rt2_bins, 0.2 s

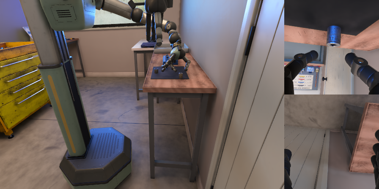R 436 -314 1063, 0 0 -100, 0 100 0, 126, tips 0 -75 145, 23 74 147, 0 74 147, -23 74 147. L 616 -59 857, -1 -76 -65, 100 -1 0, 42, tips 0 31 145, 23 -102 129, 0 -29 147, -23 -101 131. Base. Camera 354 -914 1128, 3 90 -44, 100 -5 -5

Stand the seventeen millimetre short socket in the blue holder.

0 128 128 128 128 128 128 0 128 128 128 128 128 128 128 128 128 128 128 128 128 127 127 128 128 128 169 128 128 128 128 128 128 128 128 128 128 128 128 128 128 128
